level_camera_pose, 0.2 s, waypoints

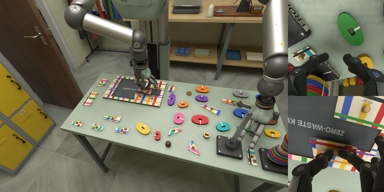R -60 630 692, -1 100 0, 100 1 2, 7, tips 0 -13 145, 23 78 145, 0 11 147, -23 78 145. L 435 645 369, 9 98 -20, 77 6 63, 26, tips 0 23 145, 23 -103 129, 0 -21 146, -23 -101 131. Base. Camera 1478, -7 71 70, 100 10 0
R485657423499600500600501502007t500500500i500500500m500500500r500500500 L609661342509598480577506563026t500500500i500500500m500500500r500500500 B500500500

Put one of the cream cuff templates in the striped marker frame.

R490657425499600500600501503000t500508497m500488494 L606661335507598484580504560027i500501501r500498498
